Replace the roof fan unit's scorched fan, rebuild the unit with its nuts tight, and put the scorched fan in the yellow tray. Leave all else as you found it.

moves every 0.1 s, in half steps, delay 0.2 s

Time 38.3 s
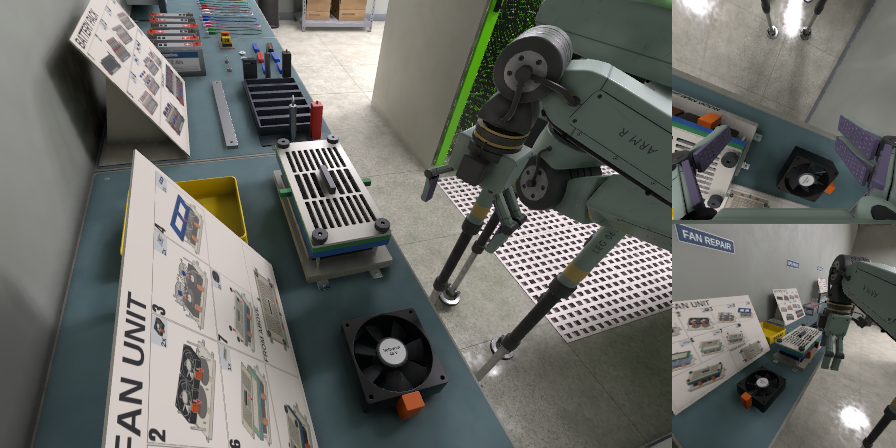C544 R560592351500600500568500426120e634559308

hold
B500498497
B501492489
B503484478
B505476467
B506470458
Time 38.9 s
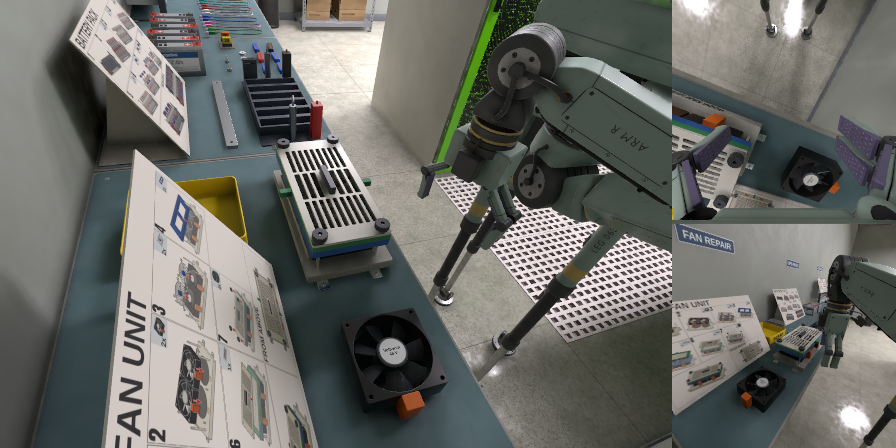C544 R555592355500600500565500424120e628559310

B506464451
B506461446
B506458442
B506458441
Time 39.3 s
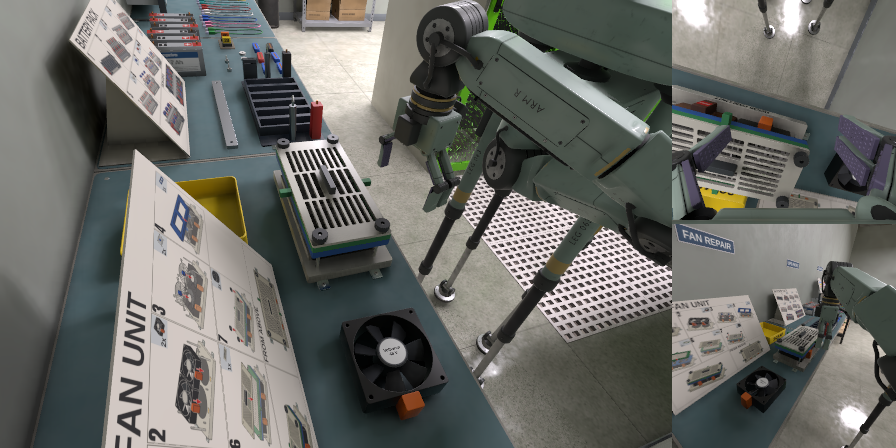C544 R536592379500600500555500416120e602559324

B506460443
B505463447
B505467454
B504473463
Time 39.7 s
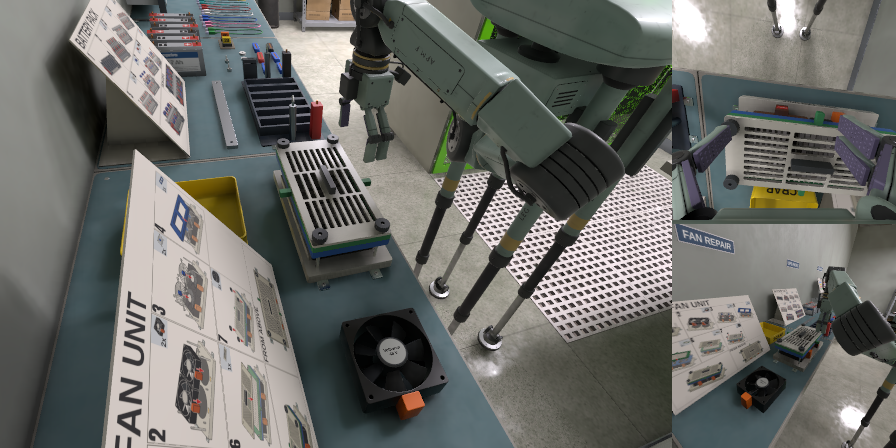C544 R517592410500600500541500409120e574559346

B504480472
B502489484
hold
hold
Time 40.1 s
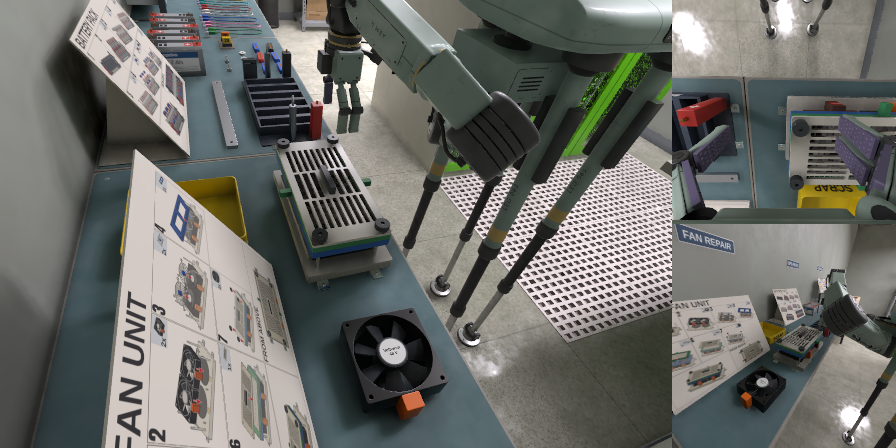C544 R509592429500600499533499406120e560559360

hold
hold
hold
R499500490500528500460e494518494
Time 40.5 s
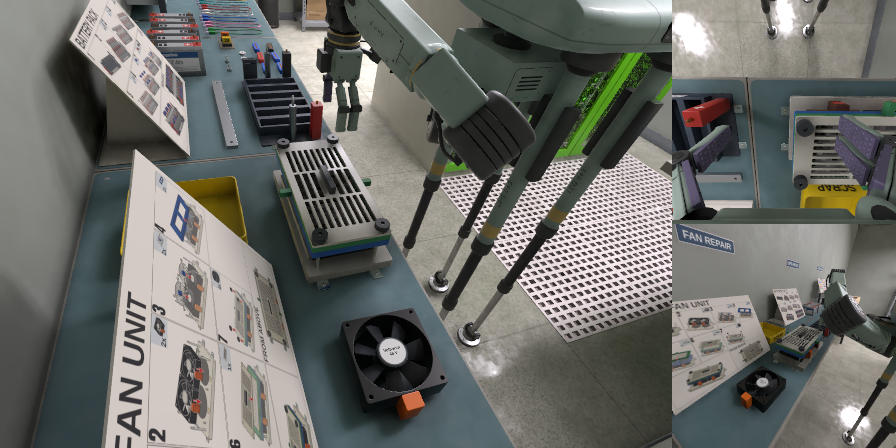C544 R509592428500600500533500406120e560559359

R499502479500556500460e503520491
R496504470500582500460e518514490
R498506467500590500460e524510490
R498510469500590500460e517520488
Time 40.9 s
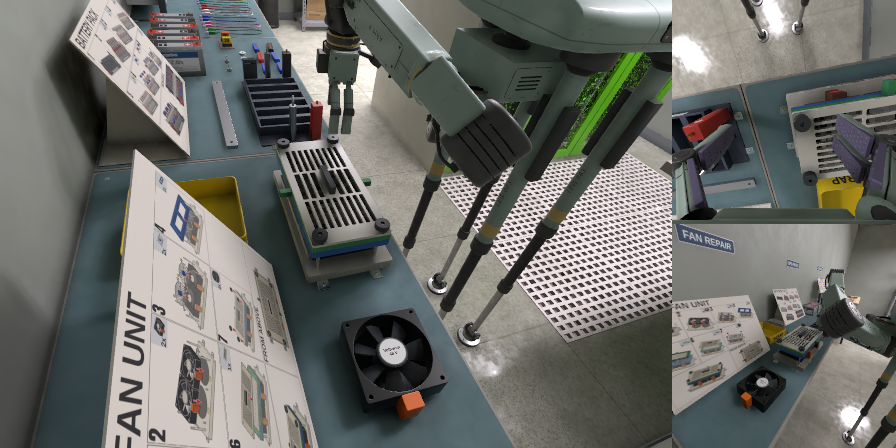C544 R509592425500600500500500400108e561562358

R498514475500576500460e500534487
R499518485498550501460
R501520496498528501460
R500520500500512500468
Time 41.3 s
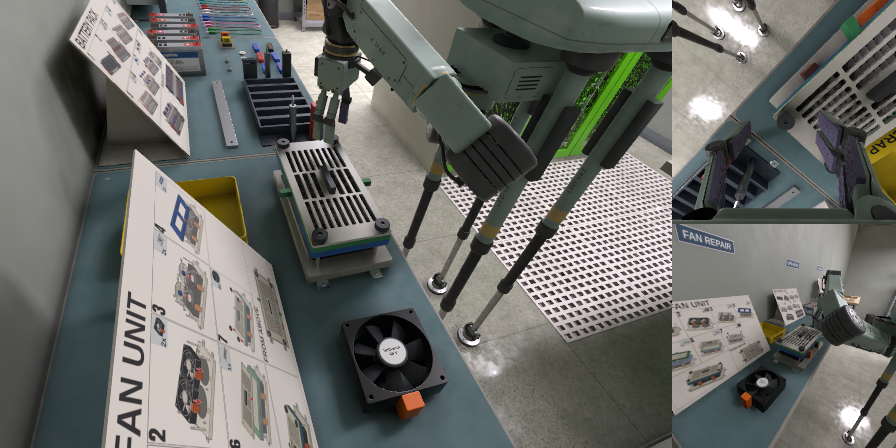C544 R508595420500600500450500413072e562568356

R500516500500504500500
R500510500
hold
hold
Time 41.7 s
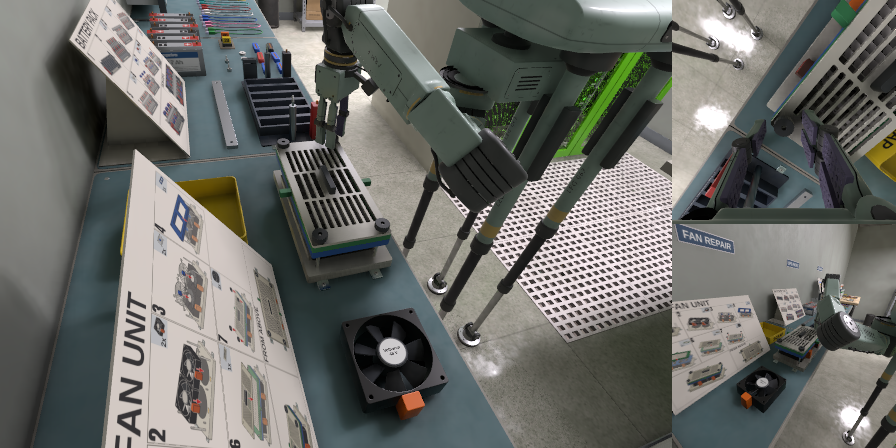C544 R508598420500600500445500416041e562571355

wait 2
R500500500500500500468
R498500501e509488501
Re513484502
hold
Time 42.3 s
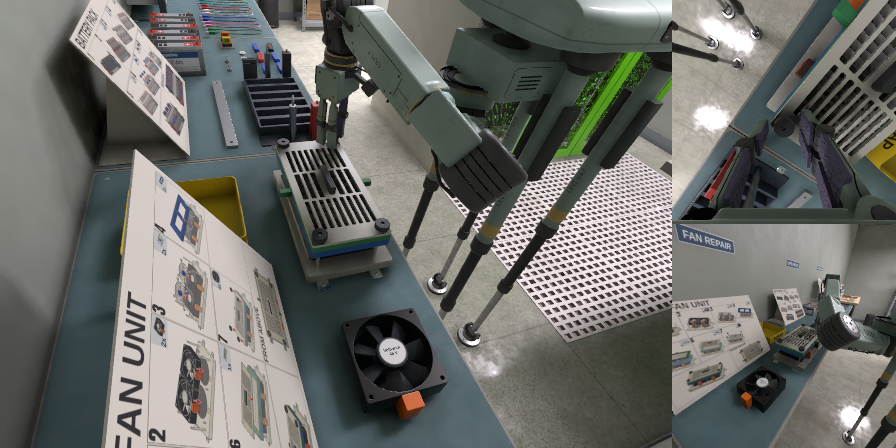C544 R508598420500600500445500416033e562570355

hold
hold
hold
hold
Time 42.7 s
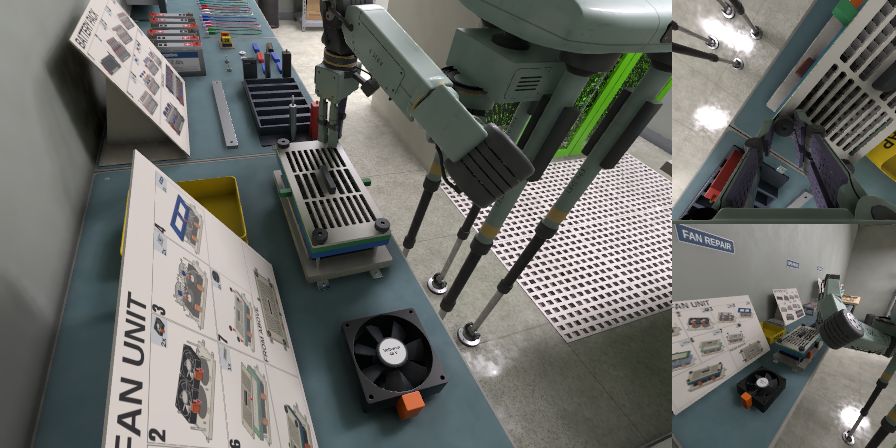C544 R508598420500600500445500416024e563568355

R499500498500474500500
R499500498500426500500e537452511
R499500498500388500500
R497498499500372500500
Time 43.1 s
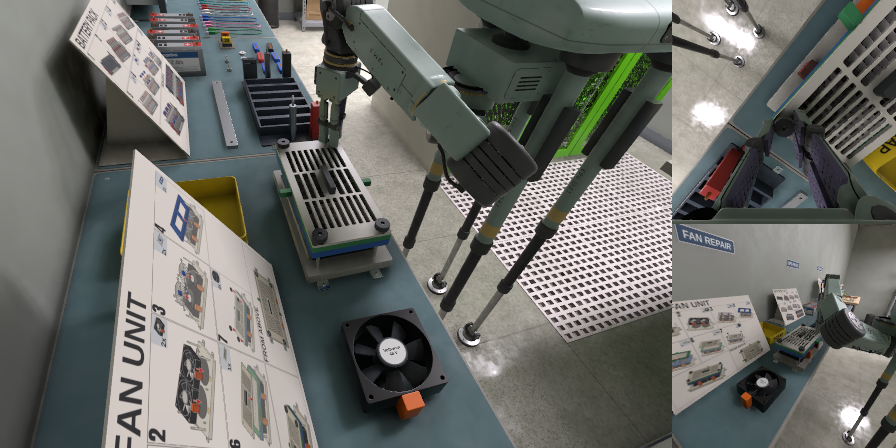C544 R508598420500600500464500407023e566565356

R497500499500372500500e536448520
R497498499500372500500e516472511
R498500501500372500500e498498501
R500500500500374500500e497504499
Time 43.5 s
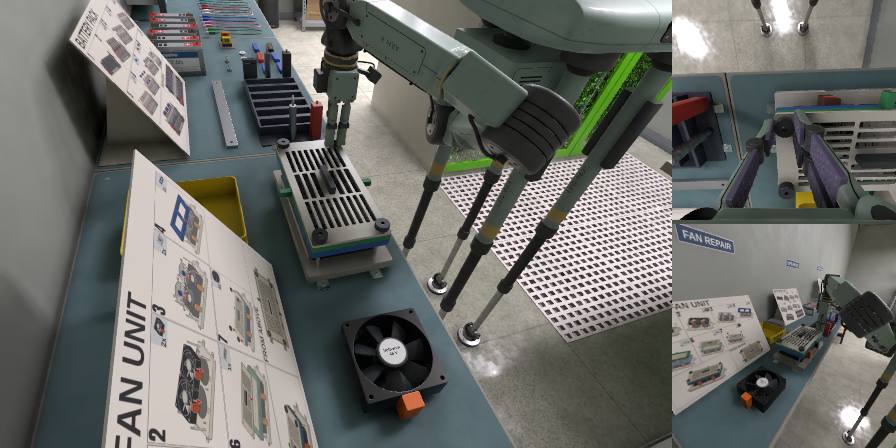C544 R508598420500600500550500413023e574554359

R500500500500372500500e499498503
R500500500500370500500e504492505
R498500501500374500500e498498501
R498500501500374500500e496502499
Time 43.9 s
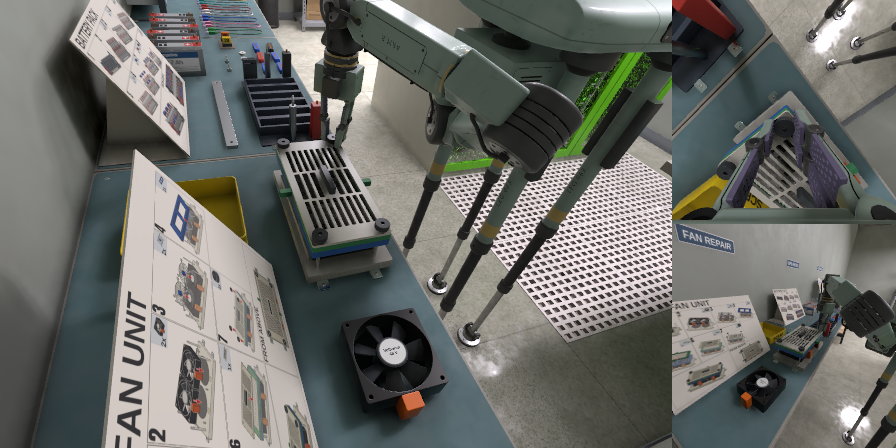C544 R508598420500600500599500485023e574554360

R498500501500374500500e496502499
R499500503502374499500e501498502
R499500503502374499500e500500500
R499500503502372499500e496504499
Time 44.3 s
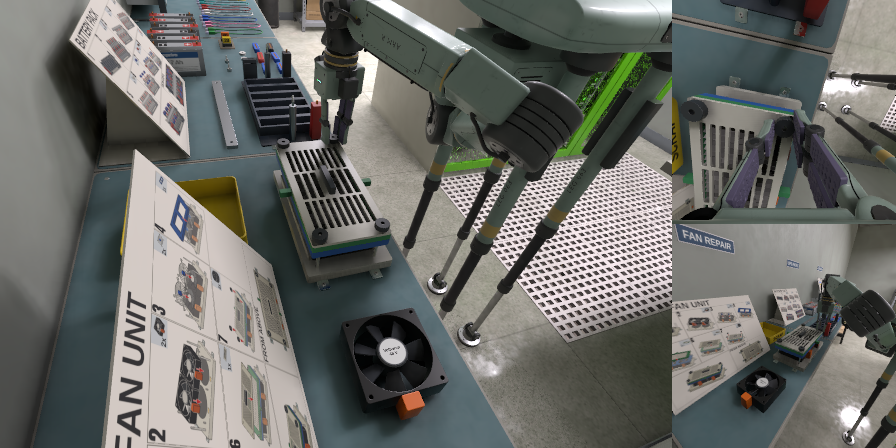C544 R508598419500600500574500567023e574554360

R499500503500372500500e495506497
R497500503500372500500e497502499
R497500503501374502500e502498499
R496500501501372502500e504496501
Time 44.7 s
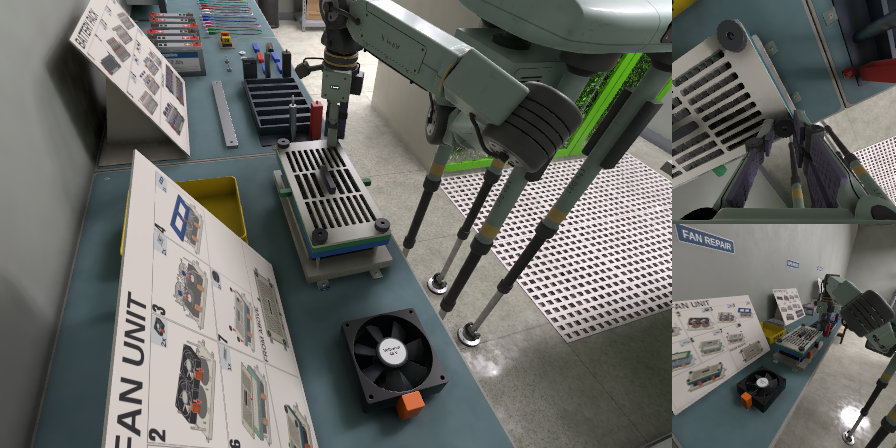C544 R509598419501600500495500600023e573554360

R496500501501372502500e499502498
R496500501501372502500e497504499
R496500501501372502500e501498502
R496500501501372502500e503496503
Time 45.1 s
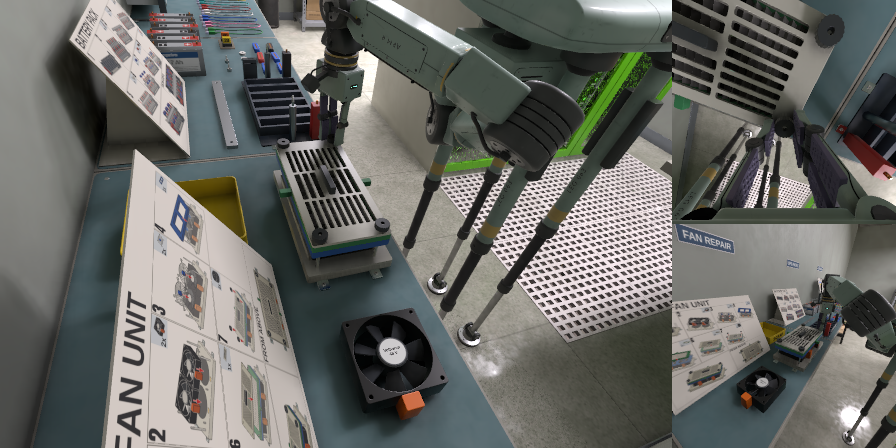C544 R509598420501600500419500558023e574554359

R496500501501374502500e504492505
R496500499500376500500e512480511
R496500499500400500500e506488506
R496500499500448500500
